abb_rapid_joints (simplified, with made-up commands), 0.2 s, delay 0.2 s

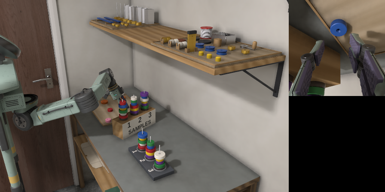R joints 45 109 -85 105 -95 90 -92, 787 33 79, 36 -20 -91, 47 88 -1, 44. Torso joints 575. Base. Camera 206 -1404 822, 41 82 -39, 89 -45 -2
MoveAbsJ [44.8,108.8,-85.1,104.5,-95.1,89.7,-91.6], v10, fine, tool0;
g_MoveTo 44.3;
Set_torso [575.3];
Set_base [0.0,0.0,0.0];

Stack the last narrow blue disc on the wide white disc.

MoveAbsJ [44.4,108.5,-85.5,104.3,-95.7,89.2,-91.6], v10, fine, tool0;
